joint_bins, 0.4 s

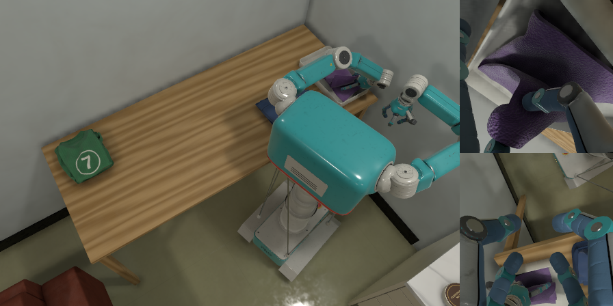R joints 90 43 -57 119 103 -102 -6, 342 -101 1054, 0 0 -100, -19 98 0, 42, tips 0 -28 124, 28 0 123, 0 28 123, -28 0 123. L joints 95 14 -115 54 -92 82 -44, 581 178 846, 19 58 -79, -20 -76 -61, 0, tips 0 -7 112, 75 0 122, 0 -19 124, -91 0 113. Torso joints 428. Base. Camera -748 -201 2351, 34 33 -88, 69 -72 0

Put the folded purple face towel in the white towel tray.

128 128 128 128 128 128 128 86 128 128 128 128 128 128 128 128 128 128 128 128 123 103 115 102 121 147 128 1 128 128 128 128 128 128 128 128 128 128 128 128 128 128 128 128
